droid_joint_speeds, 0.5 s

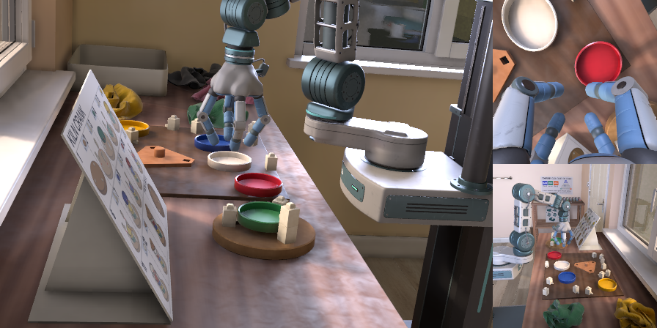R joints 23 -59 0 117 0 63 -58, 463 111 118, 0 0 -100, -6 100 0, 51, tips 0 -35 158, 35 0 157, 0 35 158, -35 0 158. Torso joints 464. Camera 650 1476 509, -15 -94 -31, -99 13 9

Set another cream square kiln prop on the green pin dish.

[0.49, 0.13, 0.08, -0.04, -0.03, -0.04, -0.21, 0.68, 0.000, 0.000, 0.000, 0.000, 0.000, 0.000, 0.000, 0.000, 0.000, 0.000, 0.000, 0.000, 0.000]
